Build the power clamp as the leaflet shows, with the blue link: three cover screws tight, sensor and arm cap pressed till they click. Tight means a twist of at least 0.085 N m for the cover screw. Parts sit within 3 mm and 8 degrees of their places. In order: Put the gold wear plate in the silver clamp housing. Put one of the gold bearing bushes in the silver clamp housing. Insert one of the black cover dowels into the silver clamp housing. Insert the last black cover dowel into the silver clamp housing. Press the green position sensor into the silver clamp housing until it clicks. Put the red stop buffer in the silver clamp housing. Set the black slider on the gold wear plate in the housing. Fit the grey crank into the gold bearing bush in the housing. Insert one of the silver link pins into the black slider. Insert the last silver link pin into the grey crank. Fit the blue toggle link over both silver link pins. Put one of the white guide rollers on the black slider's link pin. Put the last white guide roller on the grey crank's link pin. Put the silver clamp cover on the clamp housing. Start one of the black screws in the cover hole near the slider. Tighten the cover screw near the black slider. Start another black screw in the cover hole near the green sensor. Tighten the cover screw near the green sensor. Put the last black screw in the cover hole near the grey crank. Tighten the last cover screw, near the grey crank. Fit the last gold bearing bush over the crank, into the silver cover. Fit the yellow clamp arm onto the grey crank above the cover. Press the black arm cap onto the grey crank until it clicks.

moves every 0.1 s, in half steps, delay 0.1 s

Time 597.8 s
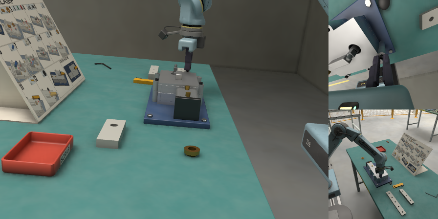C518 R525556533500600500522500598007e575460488

R494502506500396500500
R493500500500386500500
R492498495500382500500e521496536
R494498494500382500500
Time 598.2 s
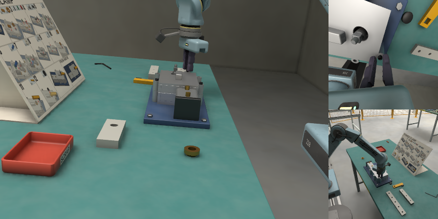C518 R524557533500600500445500584016e577459494

R497498495500384500500
R496500493500382500500
R499500494500382500500
R500500493500382500500
